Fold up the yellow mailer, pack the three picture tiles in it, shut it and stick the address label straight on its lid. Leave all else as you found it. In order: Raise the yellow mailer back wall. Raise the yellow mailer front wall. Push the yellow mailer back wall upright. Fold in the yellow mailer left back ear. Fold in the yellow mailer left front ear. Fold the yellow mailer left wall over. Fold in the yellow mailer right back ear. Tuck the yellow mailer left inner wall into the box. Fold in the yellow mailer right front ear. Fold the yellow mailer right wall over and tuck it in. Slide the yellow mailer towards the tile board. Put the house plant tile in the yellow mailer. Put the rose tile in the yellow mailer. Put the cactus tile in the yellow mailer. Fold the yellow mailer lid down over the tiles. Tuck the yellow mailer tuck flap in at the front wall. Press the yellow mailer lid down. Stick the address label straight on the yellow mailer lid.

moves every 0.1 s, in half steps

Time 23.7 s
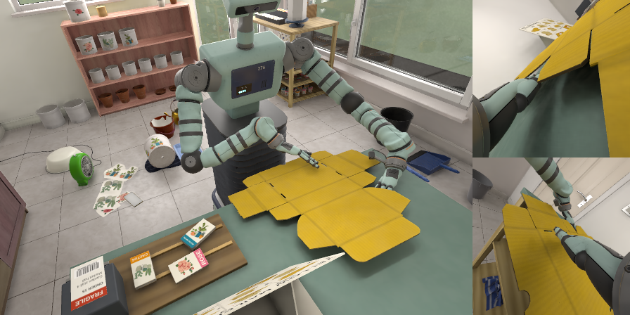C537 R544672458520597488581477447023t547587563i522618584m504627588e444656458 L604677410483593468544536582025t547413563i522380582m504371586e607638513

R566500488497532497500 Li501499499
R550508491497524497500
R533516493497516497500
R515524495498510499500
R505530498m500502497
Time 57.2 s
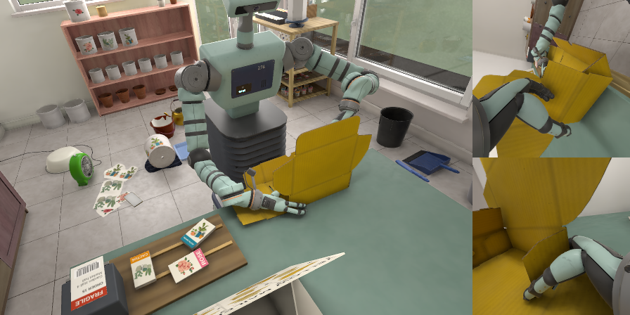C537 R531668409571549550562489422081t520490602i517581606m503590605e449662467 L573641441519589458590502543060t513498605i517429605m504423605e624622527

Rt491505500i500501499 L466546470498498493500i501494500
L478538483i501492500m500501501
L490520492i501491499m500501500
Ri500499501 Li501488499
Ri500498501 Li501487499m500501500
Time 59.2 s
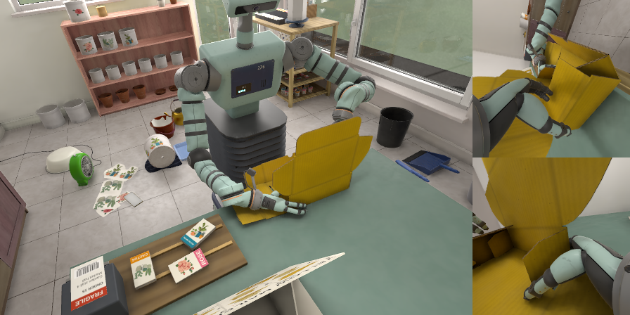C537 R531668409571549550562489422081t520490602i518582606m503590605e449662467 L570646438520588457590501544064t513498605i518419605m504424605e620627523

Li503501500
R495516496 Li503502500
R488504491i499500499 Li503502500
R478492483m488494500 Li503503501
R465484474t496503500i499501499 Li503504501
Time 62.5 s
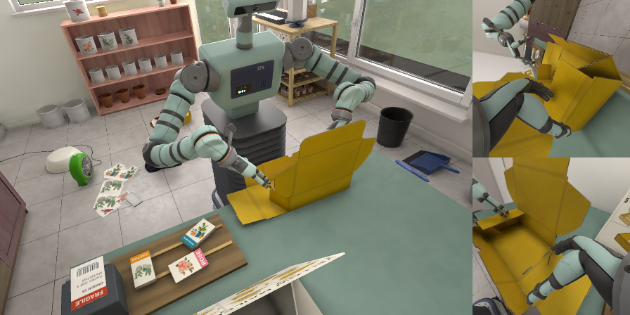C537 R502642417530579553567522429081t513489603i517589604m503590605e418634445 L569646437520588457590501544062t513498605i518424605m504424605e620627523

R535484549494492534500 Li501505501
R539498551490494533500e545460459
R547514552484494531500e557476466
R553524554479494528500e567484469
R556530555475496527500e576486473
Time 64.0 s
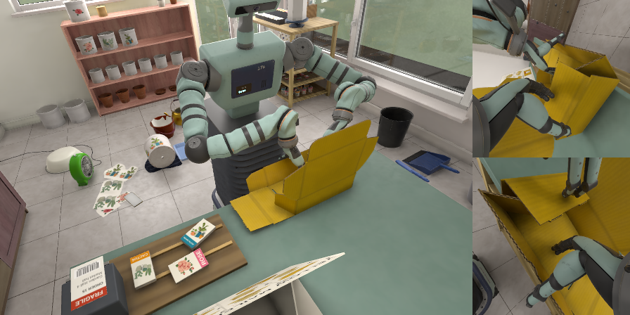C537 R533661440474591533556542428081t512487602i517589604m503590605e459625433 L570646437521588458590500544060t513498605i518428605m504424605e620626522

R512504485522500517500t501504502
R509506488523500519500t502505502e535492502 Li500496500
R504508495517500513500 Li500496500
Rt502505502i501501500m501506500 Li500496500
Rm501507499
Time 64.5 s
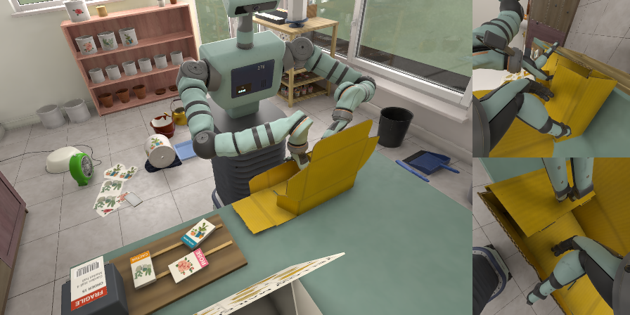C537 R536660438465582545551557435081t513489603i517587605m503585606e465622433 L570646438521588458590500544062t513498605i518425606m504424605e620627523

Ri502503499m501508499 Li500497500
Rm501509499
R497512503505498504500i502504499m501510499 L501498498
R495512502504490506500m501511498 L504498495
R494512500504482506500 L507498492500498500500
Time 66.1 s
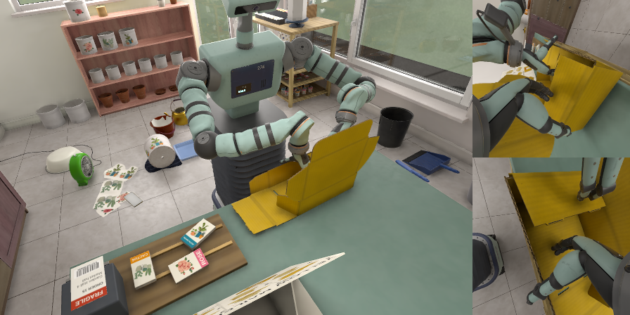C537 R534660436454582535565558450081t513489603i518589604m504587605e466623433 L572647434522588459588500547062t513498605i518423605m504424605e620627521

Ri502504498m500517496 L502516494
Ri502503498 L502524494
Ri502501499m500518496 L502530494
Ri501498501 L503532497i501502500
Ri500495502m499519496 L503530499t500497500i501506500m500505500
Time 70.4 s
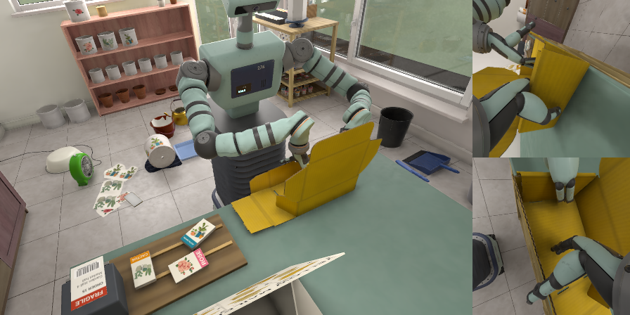C537 R534660436454582534565557450081t513489603i517587605m502591604e466623433 L577664433519589459589502546005t516465602i517448603m503448605e616635526

Rm503523493 L500492494488500498500t501478489i500510497m501512495
hold
Rm503522494 L500494496m500513494
Rm504521494 Lt500477488
hold
Rm504520495
L500496496496500499500
Rm505519496 L500502496494500498500t499478488
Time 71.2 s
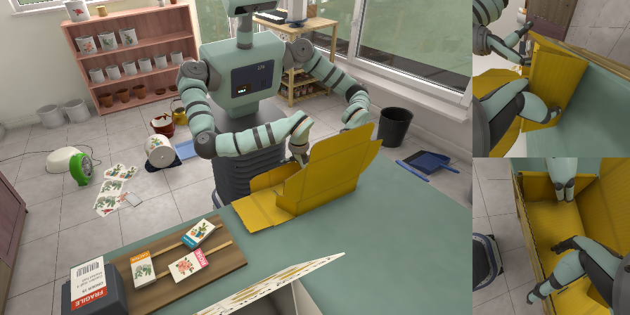C537 R534660436454582534565557449081t513490603i517587605m502591604e466623433 L577664433521587455589503546004t516465603i518448604m504448606e616636527

L500506496492500497500
Rm505518496 L500510496491500497500e490520511
L501514496491500497500e489524513
Rm505517496 L501518498491500497500t499478489i499508497
Rm505516496 L501520496489502496500t499489496i500504499m500506498
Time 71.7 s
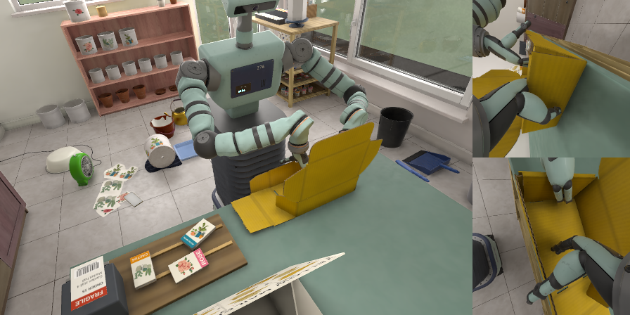C537 R534660436455583533565556449081t513490603i517587605m503592605e466623433 L577665433522585452589503546004t515465603i518449604m504448606e615638529

Rm505516496 L501522496486502493500t501500500i500499500m500499500
L501524496484502492500t501500500
Rm505515497 L503526499483502494500t501500499i500498500m500498500
L504524500485502494500t501499499i500498500m500497500
Rm505514497 Li500499500
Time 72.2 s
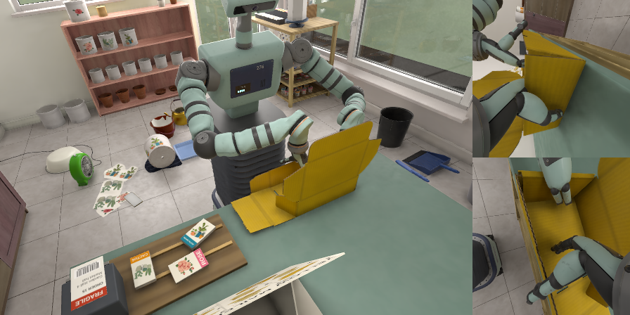C537 R534660436455583533565556449081t513489603i517588605m504592605e466623433 L576665432524582448589503546010t515470604i518448604m504447606e614640530

Li500502500
Li500503500
Rm503513498 Lt500498500i500500501m500501500
R502516501508506507500 L506520500t497503501i500500502m500506500
R508508495508518507500 L506512500i500501502
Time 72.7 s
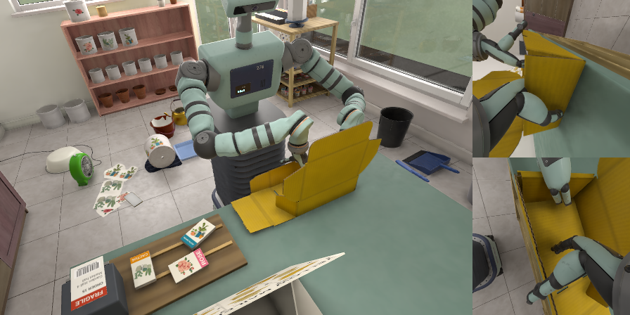C537 R535660436455583534564556448081t513489603i517588605m505590605e466623433 L576665432525582448589503546012t515471604i518448605m504447606e614640530

R515500488507524505500m502514497 L506504500i500503501m500506500
R518492485506526502500 L506496500i500506499m500506499
R511492493504522501500e510494502 L503494503i500507499m500500499
R500496504 L497496508i500506500
R493498514502504501500m499507497 L493496512494504498500i500505500
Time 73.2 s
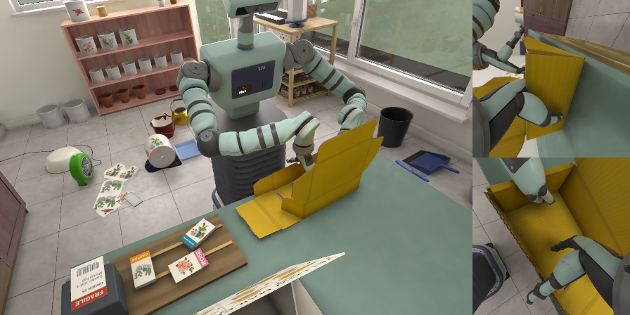C537 R538659434462581544553558439081t513489603i517588605m507598605e469620433 L577664432525580446589503546009t513475605i518454605m504452605e615640531

R490500520502504501500m499503498 L490498515t501490497i500503498m500503499
R490500520m498499500 L490500515496504499500t502478492i499510494m500508497
R489500519500504500500m498496501 L492498516t504468486i498516491m500511496
R490500520m497493502 L492498516498504499500t503470486i498517491
R490500520502502501500m497492502 L493500514498504499500i498518490m500509496
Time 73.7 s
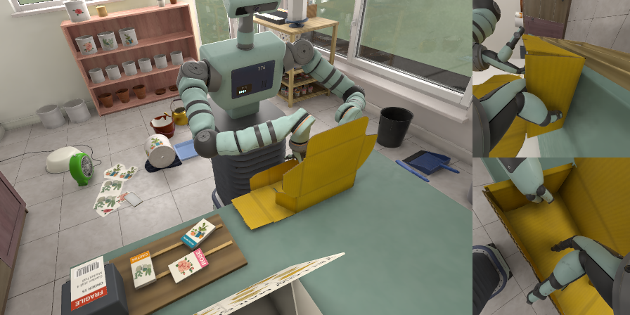C537 R536659439463581545551558437081t513489603i517588605m505598604e466620432 L575664436524579444590503543004t513471604i519455605m503454604e616640535

R492498516502502501500m499493501 L491500512500504500500
R494498515500502500500i500499500m500495500 L494498511t503473488i498517491
R495490509t500506501i500495500m500491500 L495498507498502499500t502486495i499508496m501504498
R495474502498496499500t500509501m500488500 L496500505t501500500i501500500m501500500
R494472493495486496500m500494501 L497498503t500501500i501499500m500499500
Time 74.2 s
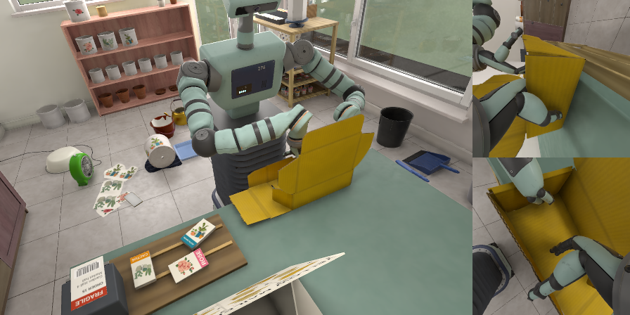C537 R535656441463581545551558437075t513495604i517581607m503584605e465617431 L574664439523579443591503541005t513472604i518455605m503454604e616640536

R492482488493476491500t500505500m500494500e490516505 Lt500501500i501498500m500498500
R488492485492470488500m500497500 L498496499t500501500i500498500m500497500
R487494483492466488500i501505499m501500500 Lt500502499i500497500m500496500
R485494482492466488500t500509501i500501500m500498500 L499486502t500508499i500489500m500490500
R485494482490468488500t499500500i500504498m500499500 L499470502t500513499i500484500m500487500
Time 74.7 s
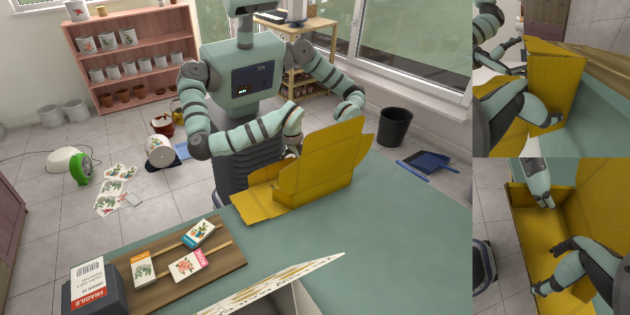C537 R532653436462588528573547450067t513501605i518582606m504580605e460622432 L574662439523579443591503541015t513476604i518450605m503449604e616640536

R478496485490468486500i500501499 L497454501t500516500i500481500m501483500
R464500487493468485500i500501499e458542516 L497442501t500518501i499481501m501481501e511478483
R454506487494470483500t500498500i500502499e445550522 L497434501t500517501i499482500m500481501
R445510488494470483500e435550527 L497432501t500508500i500492500m500490500
R440512490494470481500e430546534 L490448498509498505500t500497500i500502500m500502500
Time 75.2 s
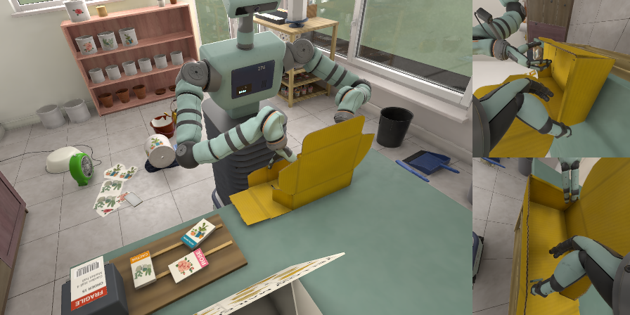C537 R523655431471595510591531472067t512500605i517579607m504579605e446633437 L574647439523579443591503541065t512500605i518422606m503423606e620632532

R438512490496470482500t500505500i500505499m500498500e430544538 L476476495521492512500t500499500i500500499m500499500
R438512488496470482500t501516500i500498500m500495500 L468494495529490515500t500506500i500493500m500493500
R439512486496470482500t501526498i500489501m500491499 L466498494530490517500t500513499i500489500m500486500
R436512478497470480500t500495500i501504499m500502500 L466498494530488517500t500511499i500491500m500488500
R433514469499470478500i501503498e448528547 L466498494530488517500i500494499
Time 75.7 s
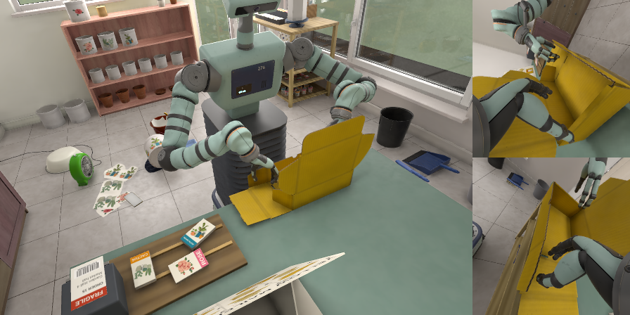C537 R508658427487599501599513496044t513517604i517574608m504572605e427643449 L567644438516592463587504549079t512506604i518415605m503415606e619626519

R440512461501472479500i500505498e467520537 L466502494528490517500t500503499
R455510456501474481500e485510518 L468506495527490514500
R479508447501478485500t500502500m500499500e510502495 L472522494523492513500
R508504439500482489500t500499500i500499500m500501500 L476546491519492511500
R517500455500488494500 L477560492516494508500
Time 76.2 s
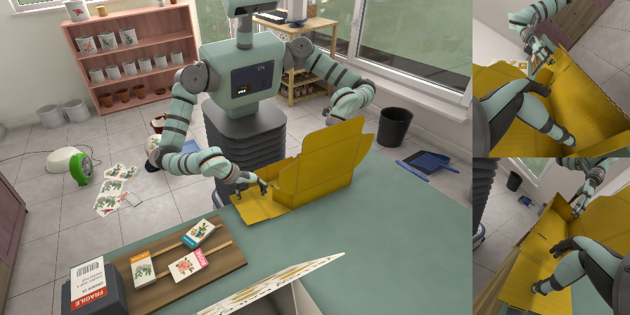C537 R498662412506600502597494522064t513502605i517580606m504578605e425646451 L557651436504599491581502559081t512511603i518411604m503410606e614625511

R509498482m500501500 L479568492512494507500
L483562494509494505500
L486552497507496505500
L492540499
L497530501
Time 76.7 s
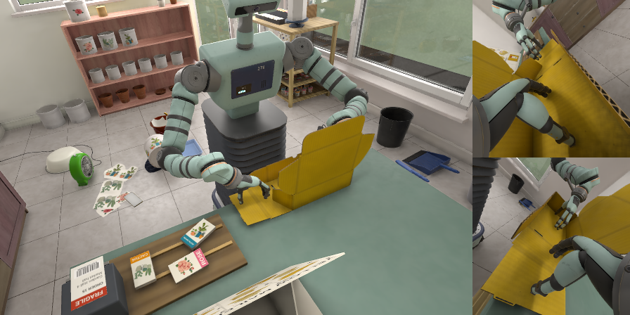C537 R499662410507600502597493524066t513500605i517579606m503579605e427645450 L553667434499600499579501562081t512511603i518411604m503410605e608633510

L501518503
L501516503503500497500
hold
Lm501501501
Lt501499500
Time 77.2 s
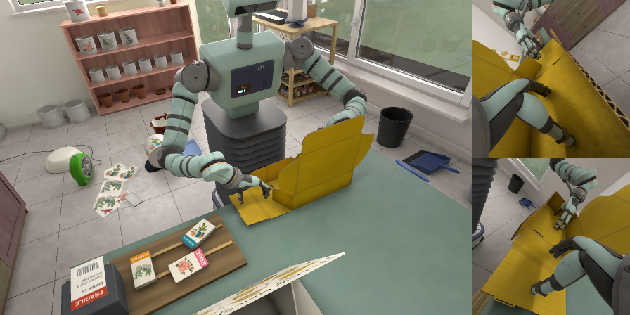C537 R499662410507600502597493524066t513500605i517579606m503579605e427645450 L553667434498600498578503562081t512511603i518411604m503410604e608634510

hold
hold
R499496497 Lt501498501m500501502
hold
hold
Lm500501503
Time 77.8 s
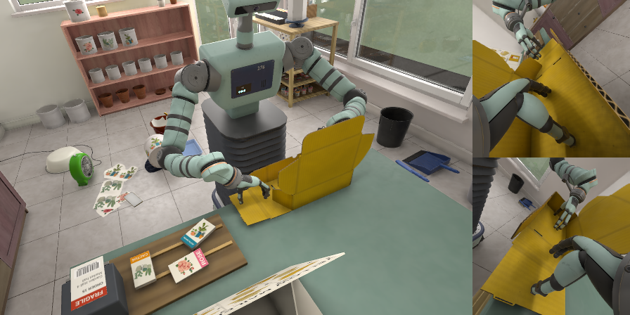C537 R499661410507600502597493524066t513500605i517579606m503579605e427645450 L553667434498600498579503562081t513511603i518411604m503410604e608634510

hold
Lt501498500
Lt501498500
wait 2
Lt501497501
Lt501496501
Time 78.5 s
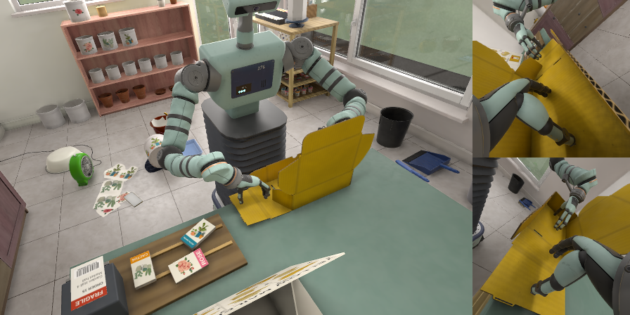C537 R499661410507600502597493524066t513500605i517579606m503579605e427645450 L553667434498600497579503562081t513511603i518411604m503410605e608634510

R517498500496498499500
R546500502491494497500 Lt501495501m500501501
R566502505487492495500
R574502508486494493500e558520504
R569500509486496493500e557520508 Lt501497500m500502501
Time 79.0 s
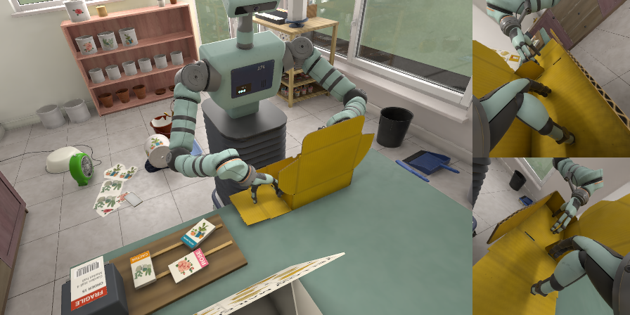C537 R512662411510599493595492529066t513500605i518579606m504579605e437648450 L553667434498600498579503562081t513509603i518411604m504410605e608634510

R560500510488500493500
R553500507489500494500
R546498498492500497500 L499516502
R513498494498500499500
R462498499506500502500
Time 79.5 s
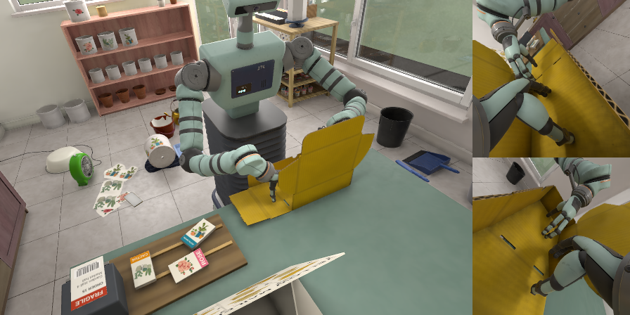C537 R524662411514598486595491530066t513500605i518579606m504578605e446649450 L553667434499600498579502562081t513508603i518411604m504410605e608634510

R429496491511500504500
R422498475515500506500e455482488 Lm500503502
R419498483514500507500e453484495
R414498513511500506500e434492512
R410496535509500505500e420498526
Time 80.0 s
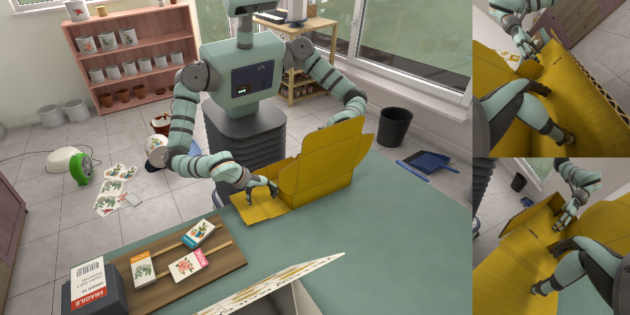C537 R503662410509600497595492529066t513500605i518579606m504579605e431646450 L553667434498600498579502562081t514509603i518411604m504410605e608634510

R408496543508500503500
R416500548508500503500 Lt500497500m500503502
R430502557
R450504565504500501500e447506551
R474508569e465512549 Lm500503502
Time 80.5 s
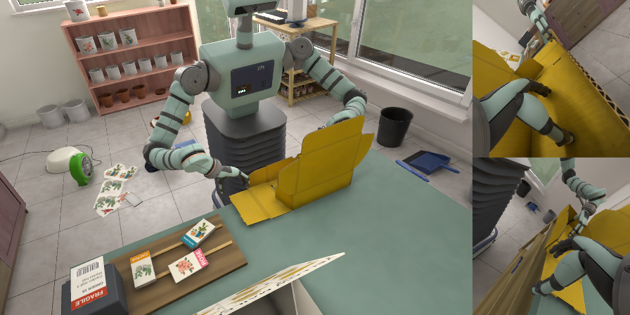C537 R482662425507600501596493528066t513500605i518579606m504579605e410647463 L553667434499600498579502562081t513508602i518411604m503410605e608634510

R506508560e489514530
R541506539e520516503
R557502506e541512477
R550496469502500501500e547500460
R546494451502500501500e552494453
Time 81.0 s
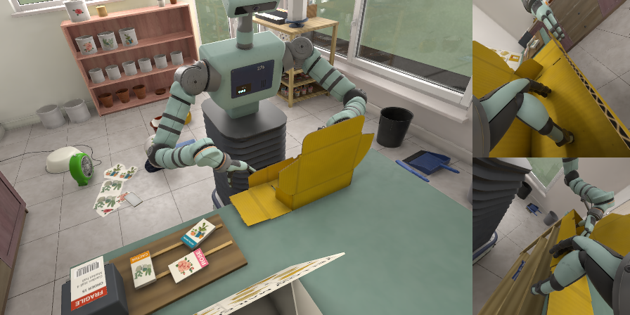C537 R491663431506600502596493529066t513500605i518579606m505578605e415650462 L553667434499600498578502562081t513507603i518411604m502410605e608634510

R553494449504500501500e558492453 Lm502504502
R564494464506502502500 Lm503505502
R575494481505502504500
R576494502507502505500m497504500 Lm505506502
R568496523508502503500 Lm506506502
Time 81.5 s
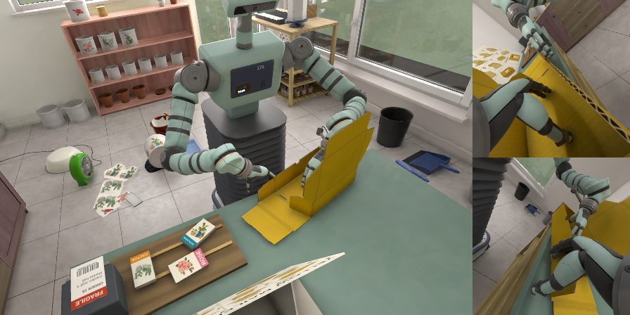C537 R508663424504600507596494529064t513500605i518579606m505575606e430647451 L553667434499600498578502563081t511506602i518411604m498409605e608634510

R553498535508502503500m497506499e538508495 Lt503500501
R537498537m496506499e527510502 Lm506507502
R512498515e508504501 Lm506507502
R477498475498502499500m497504499e488494498 Lt504499500m506507501
R450496452494502498500e471490498
